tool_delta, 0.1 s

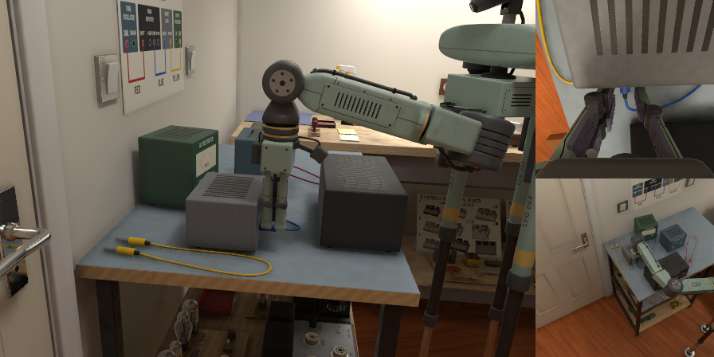R 26 321 764, -2 100 0, 15 0 99, 25. Base. Camera 386, 1 31 95, 100 -4 0

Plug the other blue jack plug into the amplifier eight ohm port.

R491504465500500517510 B500500500
